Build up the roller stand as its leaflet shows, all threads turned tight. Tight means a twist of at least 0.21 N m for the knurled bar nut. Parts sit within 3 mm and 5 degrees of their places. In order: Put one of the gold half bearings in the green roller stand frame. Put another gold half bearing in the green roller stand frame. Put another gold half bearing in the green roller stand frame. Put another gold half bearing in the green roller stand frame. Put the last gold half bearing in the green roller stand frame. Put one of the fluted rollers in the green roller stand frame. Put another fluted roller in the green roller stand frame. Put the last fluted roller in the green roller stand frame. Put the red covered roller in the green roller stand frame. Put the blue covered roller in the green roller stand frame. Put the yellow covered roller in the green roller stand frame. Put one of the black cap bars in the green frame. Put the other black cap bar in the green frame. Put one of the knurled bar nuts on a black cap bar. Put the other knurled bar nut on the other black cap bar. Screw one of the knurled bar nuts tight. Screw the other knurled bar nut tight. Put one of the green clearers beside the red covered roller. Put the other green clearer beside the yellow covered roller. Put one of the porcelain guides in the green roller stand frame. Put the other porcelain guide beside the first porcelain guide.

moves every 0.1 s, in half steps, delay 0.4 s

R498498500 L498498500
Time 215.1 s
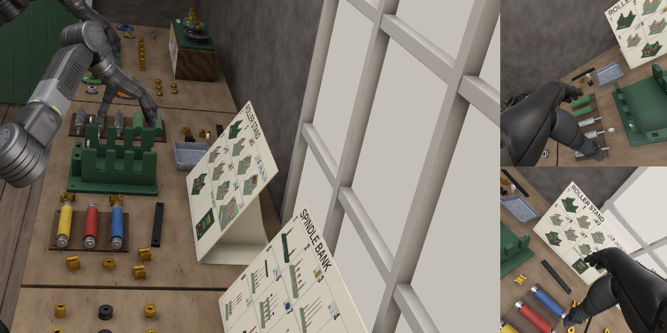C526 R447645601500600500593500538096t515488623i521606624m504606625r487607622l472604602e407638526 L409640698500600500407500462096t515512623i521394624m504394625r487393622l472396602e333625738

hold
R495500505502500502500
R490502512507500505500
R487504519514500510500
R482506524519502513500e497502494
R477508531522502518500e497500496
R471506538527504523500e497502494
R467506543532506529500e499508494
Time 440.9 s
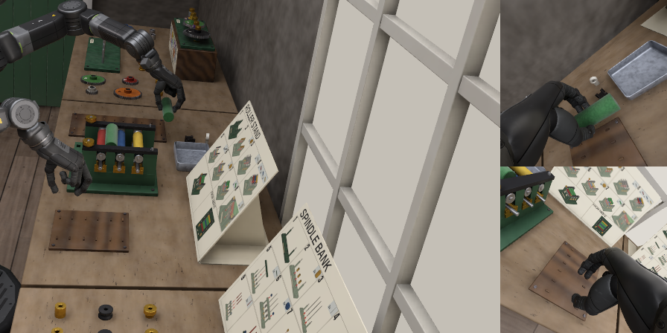C526 R416691592500600500598500520036t515521624i524572625m506573625r490540566l479539559e332653537 L460691742500600500401500483028t515475624i523431626m506431625r490457556l478458551e372642787

Rt500485502i497517502m499480485
Rt500474500i494526500m499474469
Rt500473498i493525498m500479457
Rt500481497i494516496m501490470
Ri497506498m501498485
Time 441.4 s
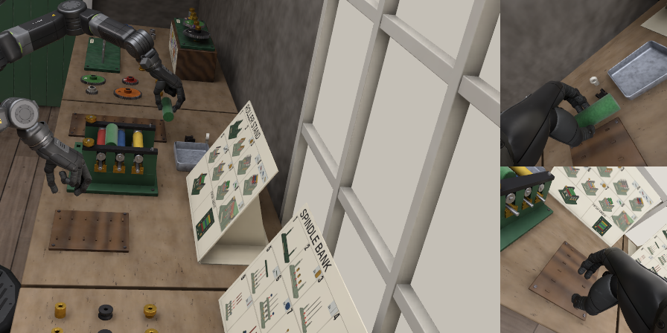C526 R416691592500600500598500520037t515521624i524574626m506571624r490540566l479539559e332653537 L460691742500600500401500483028t515475624i523431626m506431625r490457556l478458551e372642787

Ri499502499m500500495
Rm500501496
hold
hold
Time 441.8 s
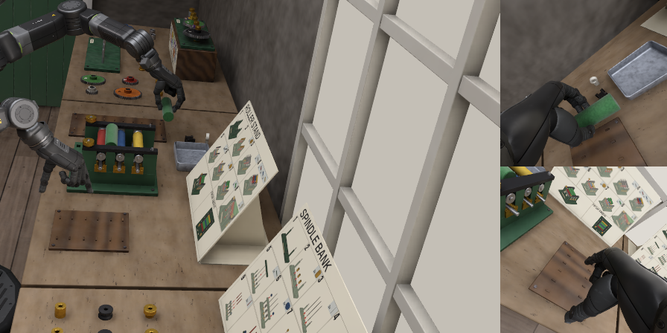C526 R416691592500600500598500520068t515491624i516604625m506543581r490540566l479539559e332653537 L460691742500600500401500483028t515475624i523431626m506431625r490457556l478458551e372642787

hold
hold
hold
L494478491
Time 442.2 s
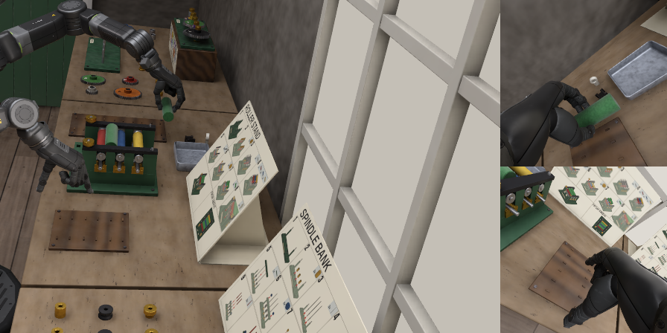C526 R416691592500600500598500520070t515488623i515602625m506544574r490540566l479539559e332653537 L460691742500600500401500483028t515475624i523431626m506431625r490457556l478458551e372642787

L492458477
L484444450
L477446423t501478494i499511497
L471456404e526460454
L470466398e529460448
L470474396e530464443
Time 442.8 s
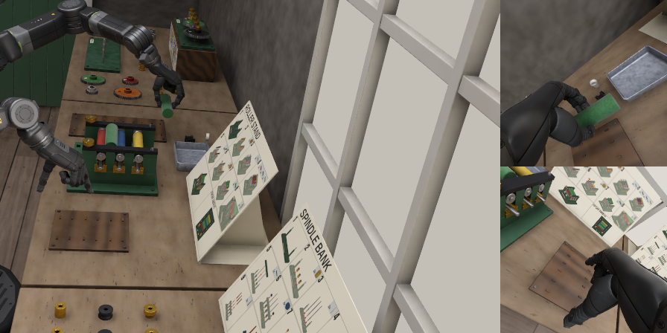C526 R416691592500600500598500520070t515488623i515602625m506544574r490540566l479539559e332653537 L459686739500600500401500483028t515475624i523431626m506431625r490457556l478458551e373641786

L468480394e531468439
L468488394e532470433
L468490394e529470429
L468494394
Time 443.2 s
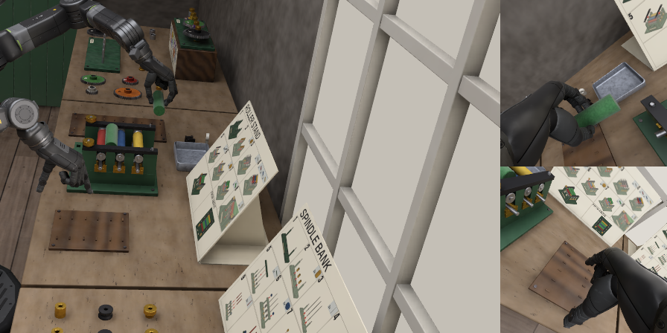C526 R416691592500600500598500520070t515488623i515602625m506544574r490540566l479539559e332654537 L454678719501600500401501483028t515475625i523432626m506431625r490457556l478458551e377634778

L470500394
L470508396498500502500
L471514404e524490420
L479522433
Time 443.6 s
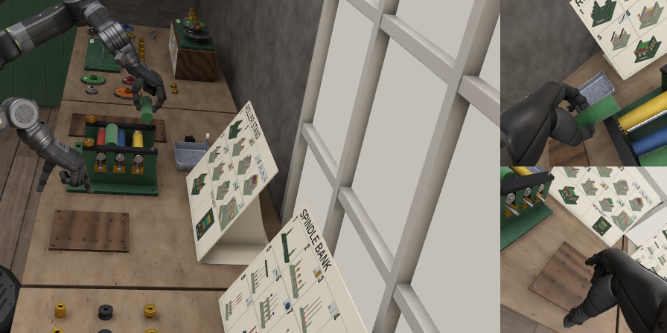C526 R416691592500600500598500520070t515488623i515602625m506544574r490540566l479539559e332653537 L447675696501600500401501483028t515475625i523432626m506431625r490457556l478458551e384627764

L487526464
L493520487
Lt502479494i499510497m499510497
hold
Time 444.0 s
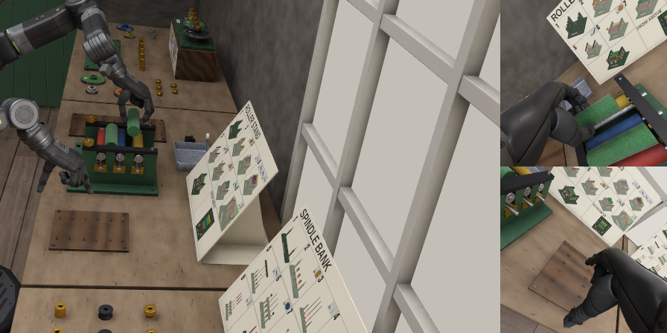C526 R416691592500600500598500520070t515488623i515602625m506544574r490540566l479539559e332653537 L442678675500600500401500483028t515475625i523432626m506431625r490457556l478458551e389624747

hold
hold
Lt503477493i499511497
L499496504
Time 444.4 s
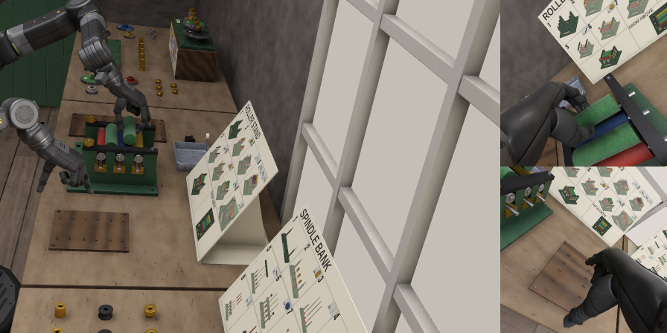C526 R416691592500600500598500520070t515488623i515602625m506544574r490540566l479539559e332653537 L441681671499600500401499483028t515475625i524432625m506431625r490457556l478458551e391625743

hold
L499496504
hold
hold
L498498502
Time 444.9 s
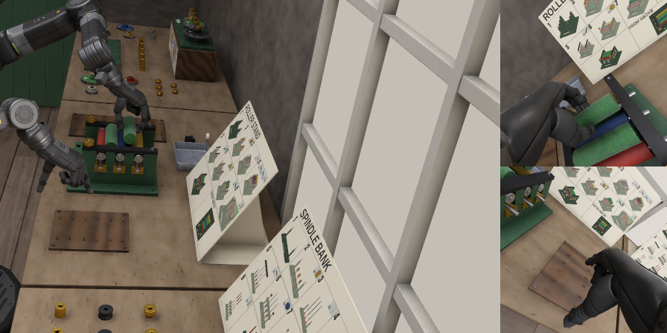C526 R416691592500600500598500520070t515488623i515602625m506544574r490540566l479539559e332653537 L441681672500600500401500483028t515475624i524431625m506431625r490457556l478458551e391625743

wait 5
L498506502502500498500
L498514502
L498522502
L498524502
L496522503
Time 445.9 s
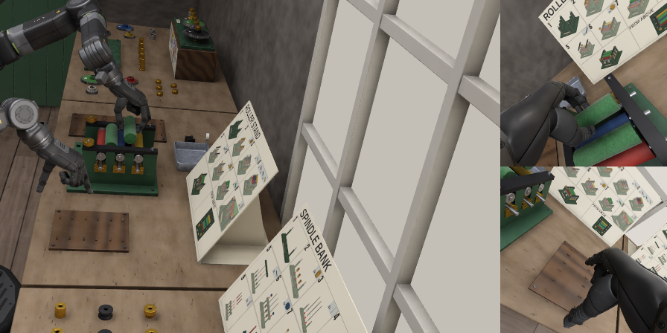C526 R416691592500600500598500520070t515488623i515602625m506544574r490540566l479539559e332653537 L441681672500600500401500483028t515475624i524431625m506431625r490457556l478458551e391625743

L496516503
hold
hold
hold
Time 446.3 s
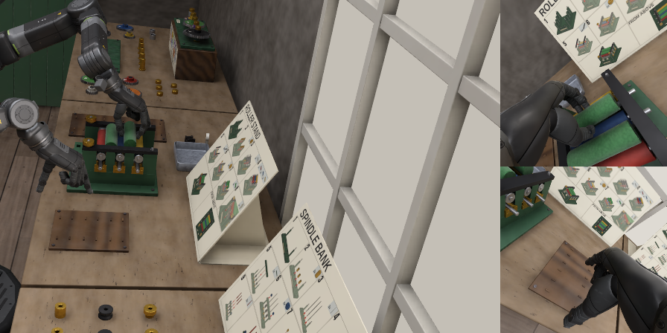C526 R416691592500600500598500520070t515488623i515602625m506544574r490540566l479539559e332653537 L441686672500600501401501483028t515475624i524431625m506431625r490457556l478458551e392627743

hold
hold
hold
hold
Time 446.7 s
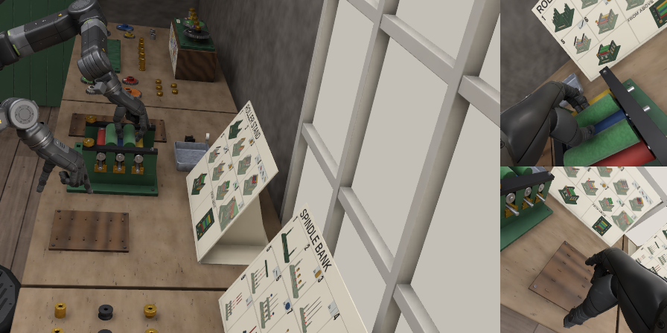C526 R416691592500600500598500520070t515488623i515602625m506544574r490540566l479539559e332653537 L441688672500600501401501483028t515475624i524431625m506431626r490457556l478458551e393628743

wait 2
Rt500506501i500498500 Lt501481495i499510498m500509497
Rt500512501i500493500 Lt500492498i500504499m500504499
Rt500515501i500489500 L500498502t500501500i500499500m500499500
Rt500513500 Lt500501500i500499500
Rt500513500i500490500 Lt500501500i500498500m500498500
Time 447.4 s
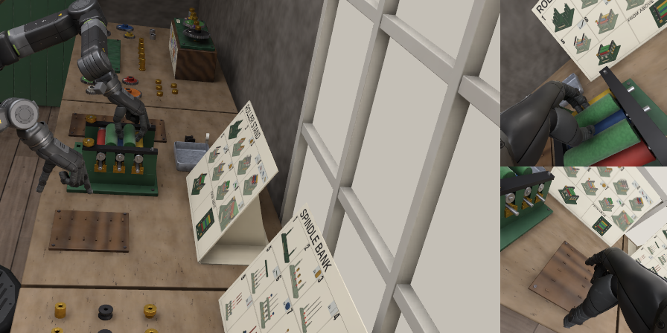C526 R416691592500600500598500520070t515488623i515602625m506544574r490540566l479539559e332653537 L441688672500600501401501483028t515475624i524431625m506431626r490457556l478458551e393628743

Rt500513500i500488500 Lt500502500i500498500m500498500
Rt500513500i500488500 Lt500503500i500497500m500497500
Rt500511500i500489500 Li500499500
Rt500509500i500488500 Lt500502500r500501502l500501501
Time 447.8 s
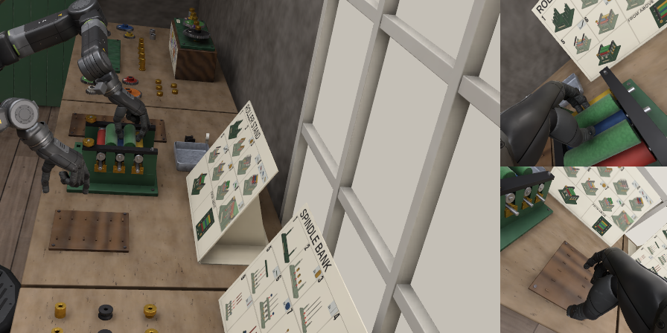C526 R416691592500600500598500520049t515504624i515591625m506544574r490540566l479539559e332653537 L441688672500600501401501483032t515477625i524430626m506430626r490457556l478458551e393628743

Rt500502500i500498500
Rt501513497i501485496m500500498r500500499l500501499 Lt500502500
Rt500501500i499496500m500499500r500500501l500501500 Ll500500501
Rt500501500i500499500m500500501r500500501 Lt500503500
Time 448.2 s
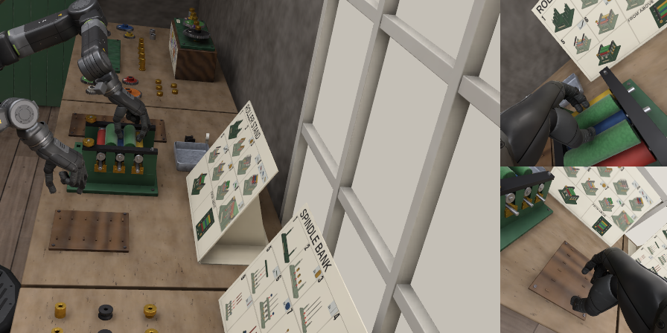C526 R416691592500600500598500520026t515519624i515577626m506544574r490540566l479539559e332653537 L441688672500600501401501483036t515479625i524427626m506427626r490457556l478458551e393628743

Rt501514496i502487496m500500499r500500499l500500499
Rt500499500i500500501m500501500r501500500l500499500
Rt501509498i501491498m500500499r500500499l500500499 Lt501503500
R498496502t499492502i498508502m500500501r500500501l501500501
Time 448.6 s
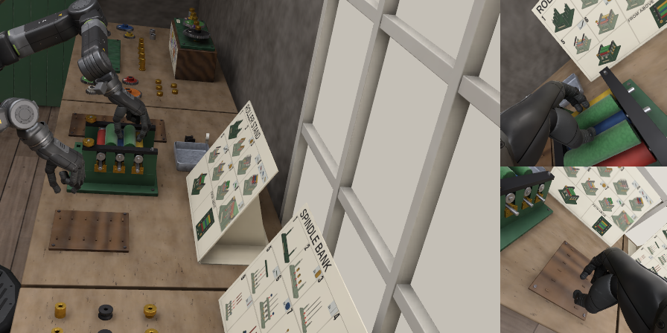C526 R416691592500600500598500520010t515529623i516564624m506543573r490540565l479539559e332653537 L441688672501600501401501483037t515479624i524428626m506427626r490458558l478459552e393628743

R497486517 L498498502
R497474535t499493502 L498496502
R495466562 L498494502
R496464584 L498492502500500500500t500503501
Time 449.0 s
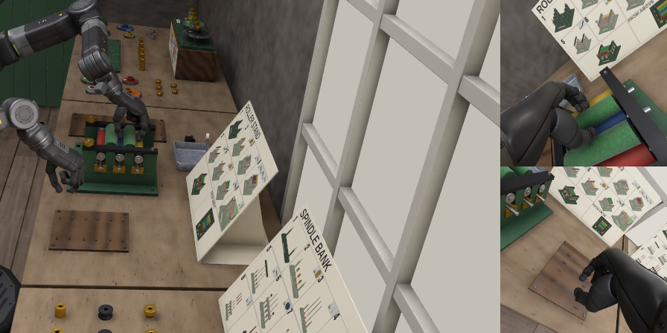C526 R416691592500600500598500520006t516532623i516561624m506544573r490540565l478539559e332653537 L441688672500600501401501483037t515479624i524428626m506427626r490458558l478459553e393628743

R495466601i500501500 L498486502
R494468605e567452542 L498478502
R494472607e569448552 L498472502t500501500e493486495
R494474609e570450560 L498468502t500498500r500500502l501500502
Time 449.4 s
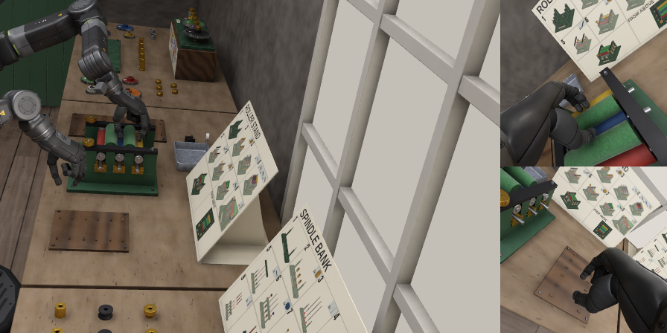C526 R416687599500600500598500520014t515526624i515566625m506544574r490540566l479539559e337650538 L441688672500600501401501483038t516480624i524428626m506427626r490458558l478459553e393628743

R493476611e570452566 L508462521t500497500l501503503
R493480611e566456571 L522462549r500501506l501502503
R495482611e562456580 L533470577l500500502
R495488611 L540486594r500501505l500500502
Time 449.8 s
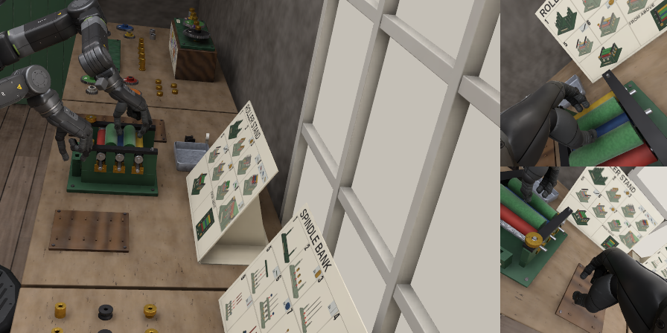C526 R415681620500600500598500520014t515526625i515567625m506544574r490540566l479539559e350641547 L441684672500600501401500483040t515483625i524428626m506427626r490458558l478459553e392626743

R495488611 L546500601500502500500l501501502
R492492609 L545516599l501501503e488530563
R494496609 L540534590e488530555
R494500607 L535548577e491532547
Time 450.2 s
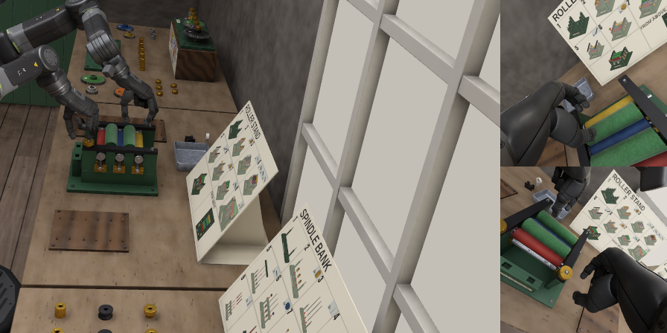C526 R414677642500600500598500520014t515526625i515567625m506544574r490540566l479539559e364631562 L445677681500600501401500483038t516480625i524428626m506427626r490459563l478461556e389625750

R494506607 L522554553500502500500
R494510607e528492605 L511550526
R494518605e524500605 L501530508
R492526599e517504601 L498510500
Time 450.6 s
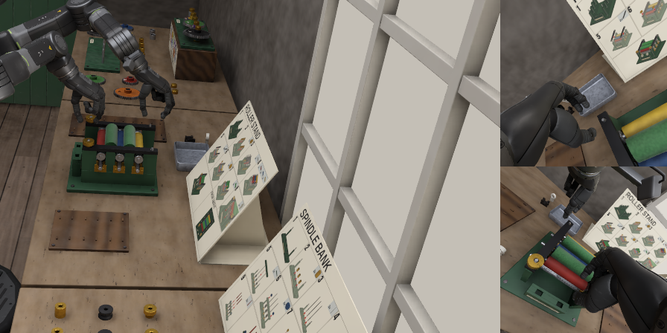C526 R413675666500600499598500520014t515526625i515567625m506544574r490540566l479539559e375624582 L455681701500600500401500484038t516480625i524428626m506427626r490460566l479462559e386630763

R493540593e523528597
R494552589e533562589
R495570570e540586570
R497582549e536600552
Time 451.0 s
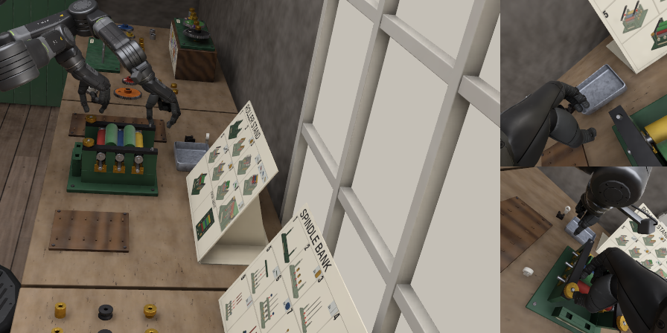C526 R412678689500600499598500520014t515526625i515567625m506544574r490540566l479539559e381622605 L459691709499600500401500485038t516480625i524428626m506427626r490460566l479462559e386636768

R497574525e526582528
R496560511e517562513
R496532501e509534502
hold
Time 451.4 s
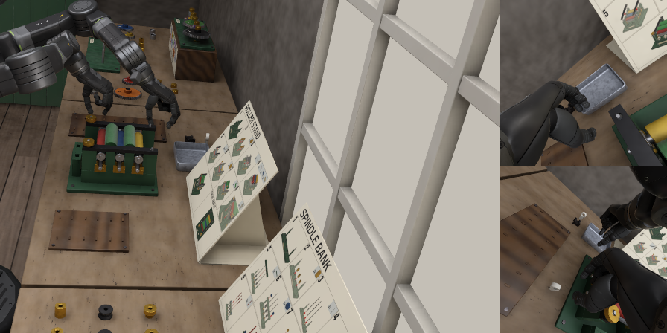C526 R411690707500600499598500520014t515526625i515567625m506544574r490540566l479539559e387633623 L458691709500600500401500485038t516480625i524428626m506427626r490460566l479462559e386636768

hold
R500496498
hold
hold
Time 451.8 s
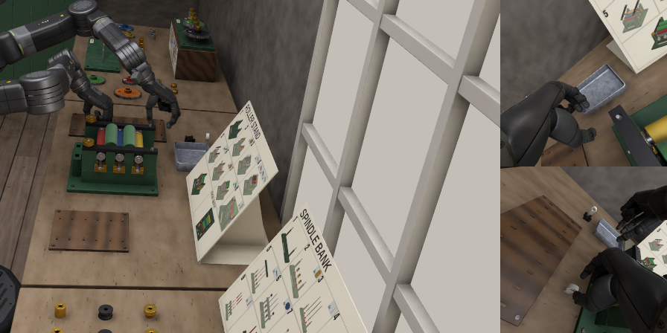C526 R411702711500600500598500520014t515526625i515567625m506544574r490540566l479539559e391646627 L458691709500600500401500485038t516480625i524428626m506427626r490460566l479462559e386636768

L497498496
R499498496 L497498494
hold
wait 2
Li500499500m500501500
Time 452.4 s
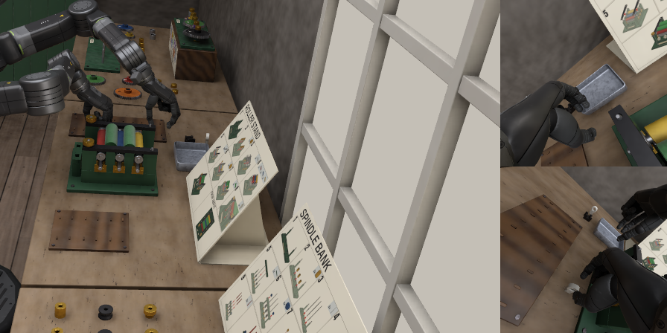C526 R411703711500600500598500520014t515526625i515567625m506544574r490540566l479539559e391647627 L458691709500600500401500485038t516480625i524428626m506427626r490460566l479462559e386636768

Lt499504500i499493501m500506497
Lt499515501i496482502m499522483
Lt499526500i495475500m499526466
Lt500527498i494476497m501519460
Li495485496m501507469
Lm501502487
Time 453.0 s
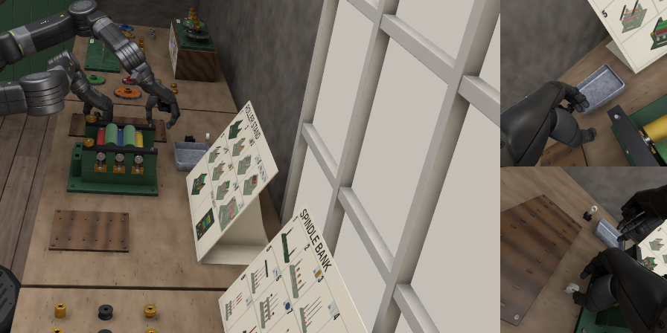C526 R411703711500600500598500520014t515526625i515567625m506544574r490540566l479539559e391647626 L458691708500600500401500485038t515481625i524425626m506429625r490460566l479462559e386636768

Lm500501494
Lm500501497
Lm500500497
hold
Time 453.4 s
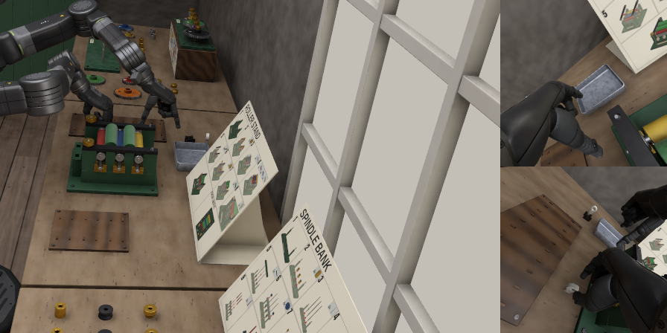C526 R411703711500600500598500520014t515526625i515567625m506544574r490540566l479539559e391647626 L458691708500600500401500485069t515510624i517396624m506456581r490460566l479462559e386636768

hold
hold
hold
hold
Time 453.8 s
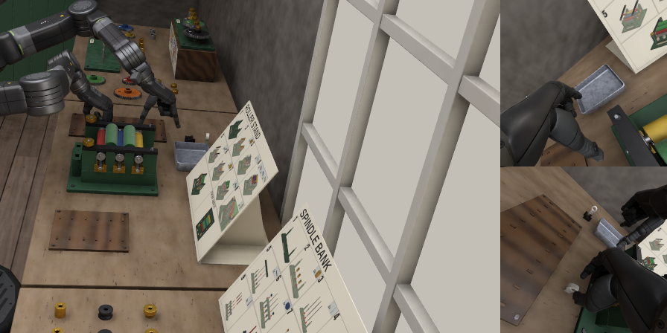C526 R411703711500600500598500520014t515526625i515567625m506544574r490540566l479539559e391647626 L458691708500600500401500485070t515512623i516398625m506456574r490460566l479462559e386636768

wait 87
R499474494504498499500
R500448490510496500500
R504422477516496499500
R507412462520496500500
R513410441520494500500e493478410
R520422421522492500500e490492392
R525438408522494500500e485510381
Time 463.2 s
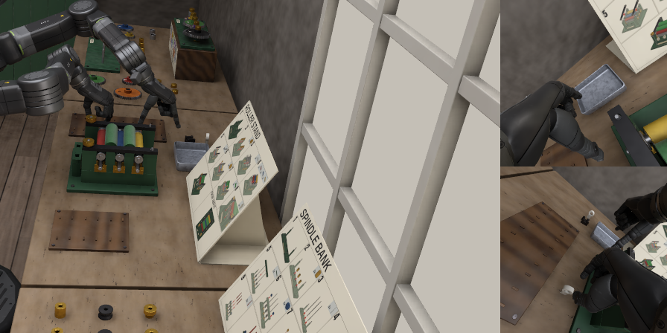C526 R412696710500600504598499522014t515526625i515567625m506544574r490540566l479539559e391645624 L458691708500600500401500485070t515512623i516398625m506456574r490460566l479462559e386636768

R530456401522494500500e478526376
R537470395522494500500
R541482394523494502500
R545496394523494502500 L498498498
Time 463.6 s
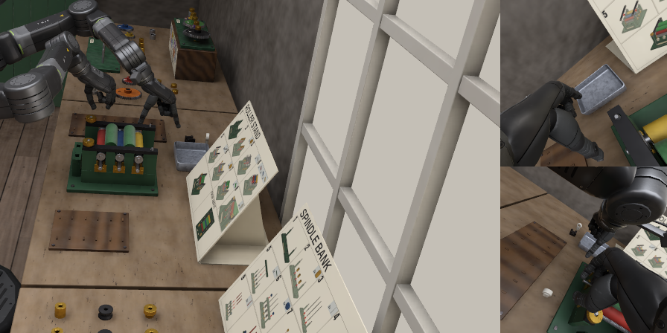C526 R415679697500598520596494526014t515526625i515567625m506544574r490540566l479539559e390641605 L458691708500600500401500485070t515512623i516398625m506456574r490460566l479462559e386636768

R550504397522492500500
R554512398521492502500e452556418
R555518402521494502500e455552435
R557526406523494502500e460556449
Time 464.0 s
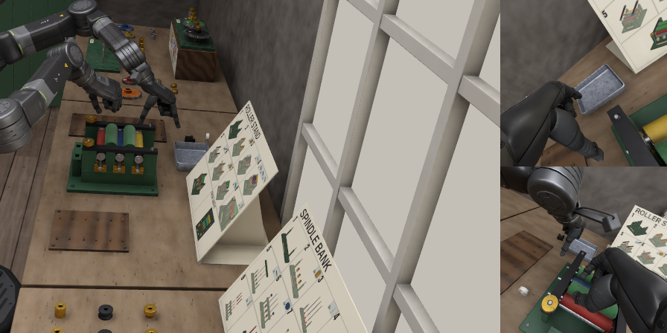C526 R424673676498593536595491528014t515526625i515567625m506544574r490540566l479539559e384649580 L458691708500600500401500485070t515512623i516398625m506456574r490460566l479462559e386636768

R560536409523494502500e466558462
R558546418521494502500
R549554428521494502500
R533552451516496501500
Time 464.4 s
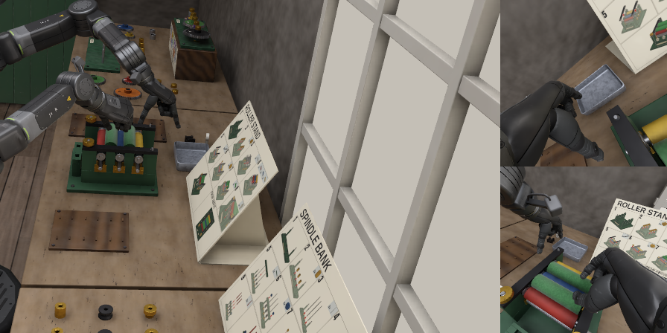C526 R435676656495587550594487531014t515526625i515567625m506544574r490540566l479539559e374660562 L458691708500600500401500485070t515512623i516398625m506456574r490460566l479462559e386636768

R518548474510498500500
R503540506506498499500
R497534525
R494522532500500500500
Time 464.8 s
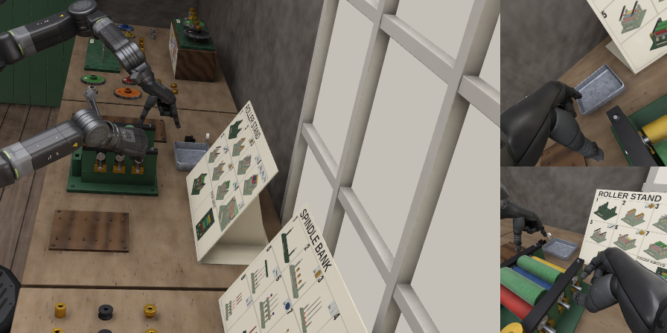C526 R447686640491578562593484533014t515526625i515567625m506544574r490540566l479539559e368673556 L458691708500600500401500485070t515512623i516398625m506456574r490460566l479462559e386636768

R494512523
hold
R496500503
hold
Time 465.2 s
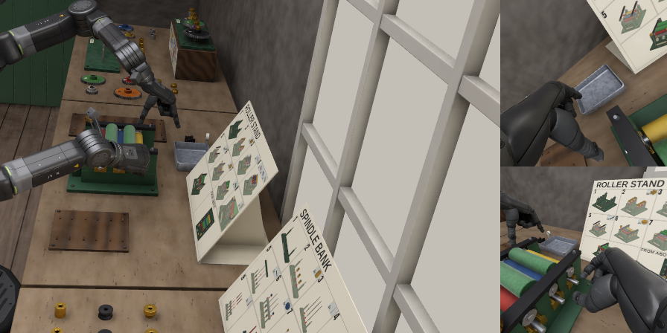C526 R448695641490575565592482534014t515526625i515567625m506544574r490540566l479539559e367680556 L458691708500600501401500485070t515512623i516398625m506456574r490460566l479462559e386636768

hold
hold
hold
R498496502
hold
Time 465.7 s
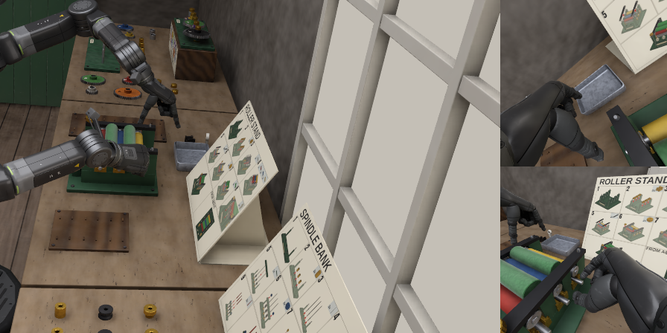C526 R447696643491575565593483533014t515526625i515567625m506544574r490540566l479539559e368680557 L458691708500600501401500485070t515512623i516398625m506456574r490460566l479462559e386636768

R498498502
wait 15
R497496505
R495496507
R496496509
R496496509
R496496509
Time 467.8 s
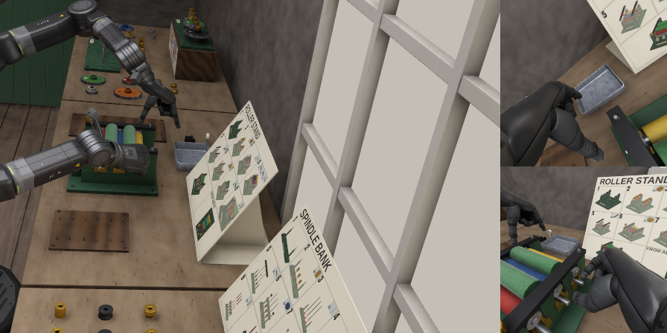C526 R447696644491575565593483533014t515526625i515567625m506544574r490540566l479539559e368680557 L458691708500600501401500485070t515512623i516398625m506456574r490460566l479462559e386636768

R497496507
R497496507
R497498507
hold
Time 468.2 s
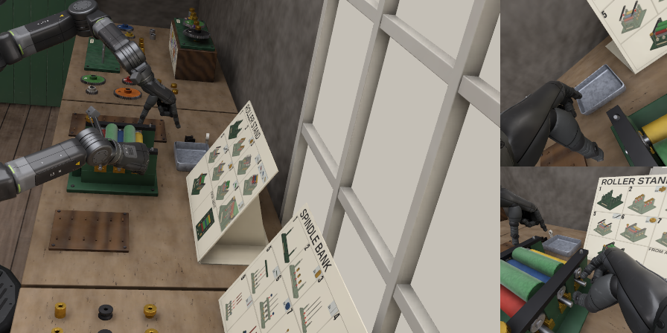C526 R447696645490575565593483533014t515526625i515567625m506544574r490540566l479539559e369680558 L458691708500600501401500485070t515512623i516398625m506456574r490460566l479462559e386636768

hold
Ri500501501
hold
hold
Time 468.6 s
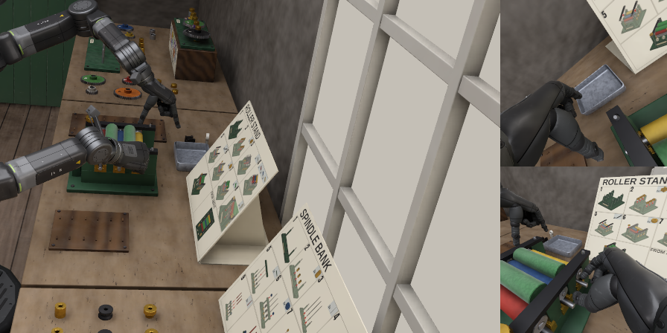C526 R447695646491575565593483533014t515526625i515566625m506544574r490540566l479539559e369680558 L458691708500600501401500485070t515512623i516398625m506456574r490460566l479462559e386636768

Ri500501500
hold
hold
hold
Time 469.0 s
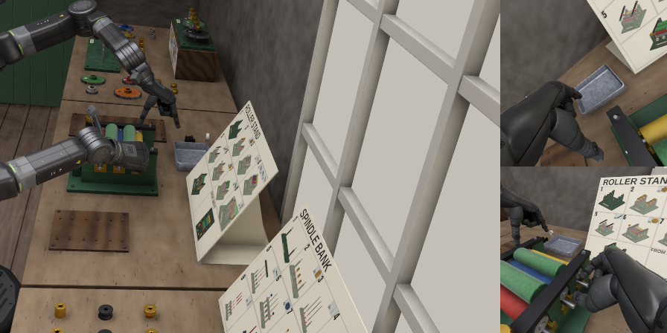C526 R447695647491575565593483533014t515526625i515567626m506544574r490540566l479539559e369680558 L458691708500600501401500485070t515512623i516398625m506456574r490460566l479462559e386636768

hold
hold
hold
hold
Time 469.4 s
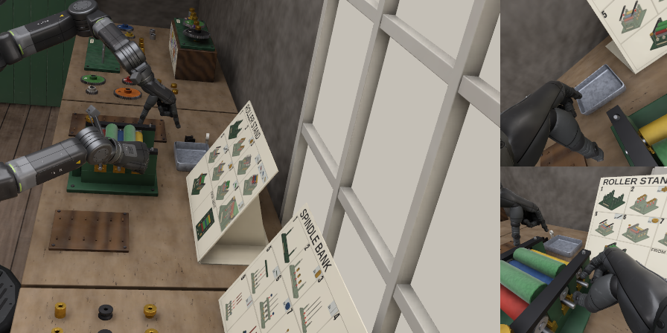C526 R447696647491575565593483533015t515526625i515567626m506544574r490540566l479539559e369680558 L458691708500600501401500485070t515512623i516398625m506456574r490460566l479462559e386636768

hold
hold
hold
hold
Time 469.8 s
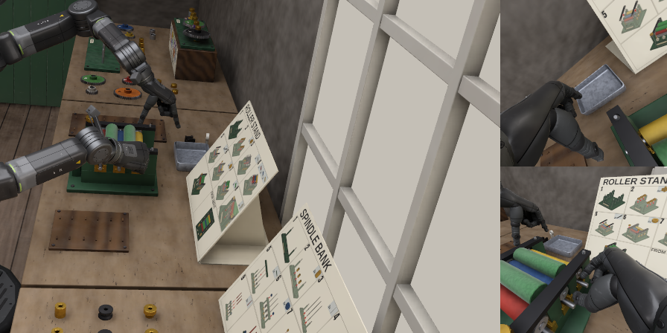C526 R447696647491575565593483533015t515526625i515568626m506544574r490540566l479539559e369680558 L458691708500600501401500485070t515512623i516398625m506456574r490460566l479462559e386636768

hold
hold
hold
hold
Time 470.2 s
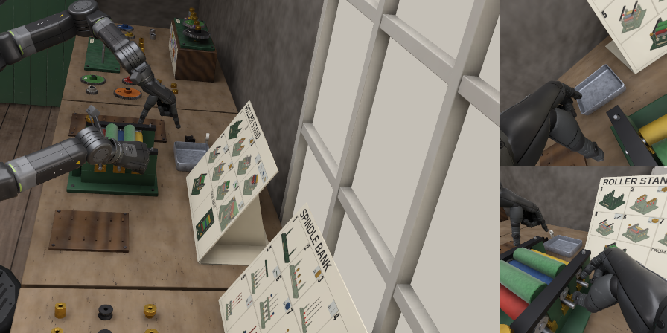C526 R447696647491575565593483533015t515526625i515568626m506544574r490540566l479539559e369680558 L458691708500600501401500485070t515512623i516398625m506456574r490460566l479462559e386636768

hold
hold
hold
hold
